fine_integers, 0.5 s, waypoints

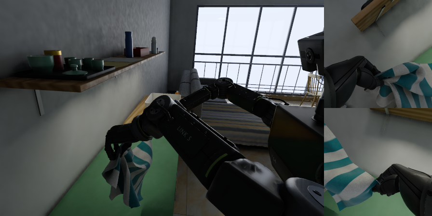R 611 -205 1063, 18 46 -87, 98 2 21, 0, tips 13 34 106, 18 44 106, 4 42 105, -11 38 102, -24 40 92. L 630 111 1205, 27 -12 -95, -96 5 -28, 0, tips 11 -30 105, 18 -42 105, 2 -43 107, -10 -39 103, -23 -40 92. Base. Camera 452 521 1500, 12 -93 -35, -99 -14 2
61128,-20494,106335,-19515,-20972,-7105,0,1265,3399,10557,1811,4413,10611,444,4154,10495,-1056,3809,10220,-2364,4004,9210,63048,11118,120546,-20502,21829,-4196,7,1106,-2952,10521,1809,-4164,10535,247,-4273,10716,-1045,-3855,10277,-2322,-4006,9181,0,0,0

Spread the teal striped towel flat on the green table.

61731,-21625,114915,-20972,-23062,-5270,0,2006,8028,7289,1464,1574,8998,412,2997,9810,-1056,3804,10221,-2358,4001,9210,62607,16943,116968,-20277,22605,-4319,0,2003,-7495,7436,1404,-1520,8959,455,-2619,9752,-1037,-3818,10259,-2359,-4055,9176,1,23,0
